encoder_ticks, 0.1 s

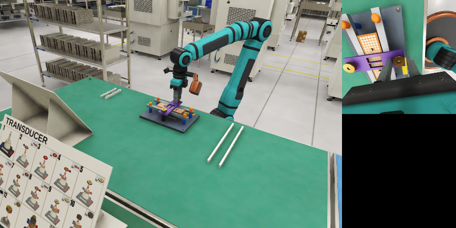R joints 48 -22 127 0 75 -121, 304 -268 885, 0 -1 -100, -96 28 0, 38. Camera 1453 -149 1460, -86 -11 -50, -16 99 6
2589,1797,3495,2045,2897,670,38

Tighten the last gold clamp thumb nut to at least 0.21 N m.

2590,1797,3495,2045,2896,666,38
